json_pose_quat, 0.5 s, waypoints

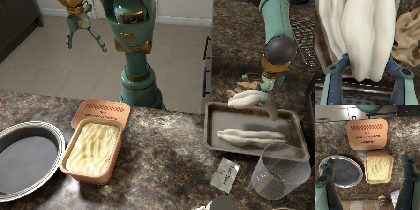R 341 -27 263, 0 0 -100, 0 100 0, 83, tips 0 -50 96, 0 49 97. L 319 459 112, 0 0 -100, -100 1 0, 20, tips 0 17 97, 0 -14 98. Camera 824 256 612, -66 -13 -74, -17 98 -2
{"right": {"position": [0.341, -0.027, 0.263], "rotation": [0.001, 0.000, -1.000, 0.001], "gripper": 0.083, "thumb": [0.000, -0.050, 0.096], "index": [0.000, 0.049, 0.097]}, "left": {"position": [0.319, 0.459, 0.112], "rotation": [0.002, -0.704, 0.710, -0.001], "gripper": 0.020, "thumb": [0.000, 0.017, 0.097], "index": [0.000, -0.014, 0.098]}}

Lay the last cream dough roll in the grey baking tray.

{"right": {"rotation": [0.000, 0.000, -1.000, 0.001], "gripper": 0.077, "thumb": [0.000, -0.045, 0.096], "index": [0.000, 0.043, 0.097]}, "left": {"position": [0.320, 0.459, 0.079], "gripper": 0.005, "thumb": [0.000, 0.014, 0.096], "index": [0.000, -0.010, 0.096]}}
